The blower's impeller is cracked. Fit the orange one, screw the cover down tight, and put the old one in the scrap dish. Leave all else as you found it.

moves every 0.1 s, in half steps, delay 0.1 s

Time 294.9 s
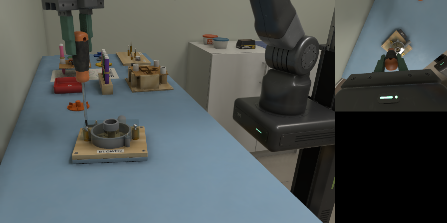C523 R459533405501600499579500562031e542463444

R505496504500612500500
R505498504500614500500
R503498503500614500500
R504498501500612500500
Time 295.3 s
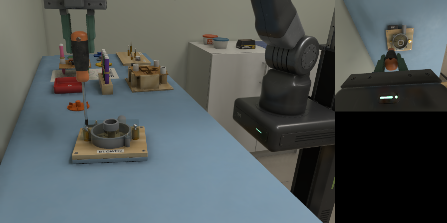C523 R460533405500600499600500491031e543462444

R506498499500612500500
R506498499500612500500
R504498501500612500500
R503498500500614500500
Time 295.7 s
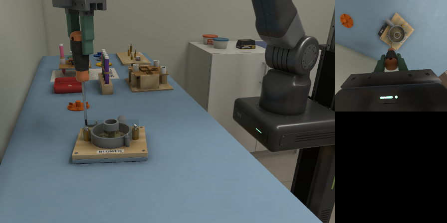C523 R460533405499600499559500419031e544462444

R503498500500614500500
R501498498500612500500
R501498498500612500500
R501498498500612500500
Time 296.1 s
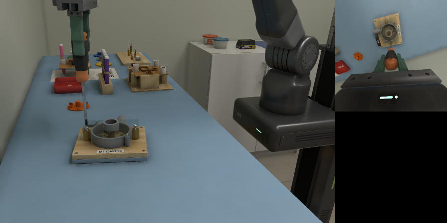C523 R460533404499600500477500403031e544462443

R501498498500612500500
R500498500499614502500
R499500502499606502500
R499506502500564500500
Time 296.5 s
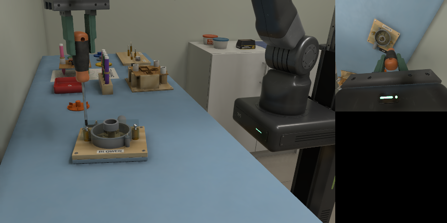C523 R460534404499600501410500457031e544463443

R502514501500514500500
R503510503500456500500
R505504504500410500500
R505504504500390500500
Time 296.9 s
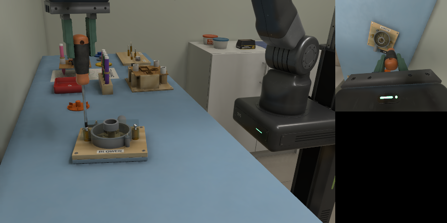C523 R460535404499600501434500424031e544463443

R503504505500386500500
R502504504500386500500
R502504504500386500500
R502504504500384500500
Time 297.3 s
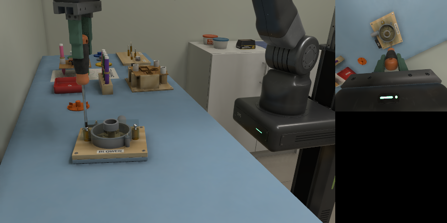C523 R461535405499600500514500401031e544462444

R501504506500384500500
R499504504500386500500
R499504504500386500500
R500504503500384500500
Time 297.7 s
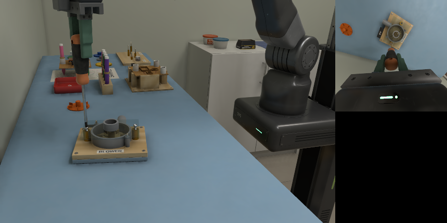C523 R460535405500600499584500446031e544462444

R500504503500384500500
R499504502500386500500
R499504502500386500500
R500504500500384500500
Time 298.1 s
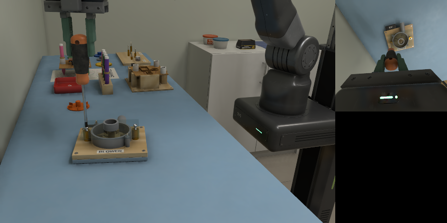C523 R459535405500600499599500517031e543463444

R500504500500384500500
R500504500500386500500
R500504500500386500500
R501504498500384500500
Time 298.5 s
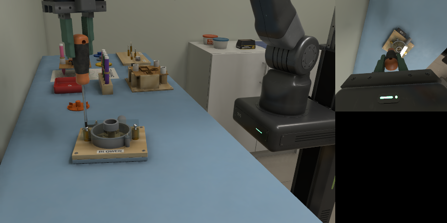C523 R459535405501600499542500591031e542464443

R501504498500384500500
R503504497500386500500
R503504497500394500500
R503504500500432500500
